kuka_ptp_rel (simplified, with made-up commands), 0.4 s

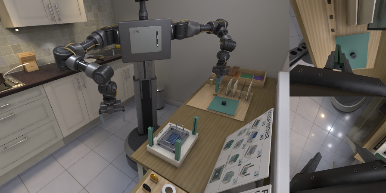R joints 81 36 -103 101 -73 -10 154, 490 -257 886, 0 0 -100, 0 100 0, 110. L joints 86 111 -116 126 -64 -16 37, 163 566 904, 0 0 -100, 90 44 0, 20. Torso joints 813. Base. Camera 1228 -142 1413, -88 9 -47, 13 99 -6

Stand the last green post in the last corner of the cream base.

R: PTP_REL {A1 0.14, A2 0.04, A3 0.05, A4 0.21, A5 -0.15, A6 0.06, A7 0.18}
L: PTP_REL {A1 -0.40, A2 -16.59, A3 1.66, A4 4.83, A5 -2.81, A6 -2.25, A7 9.93}
L: GRIP(9.0)
SET_torso({t1 -1.2})
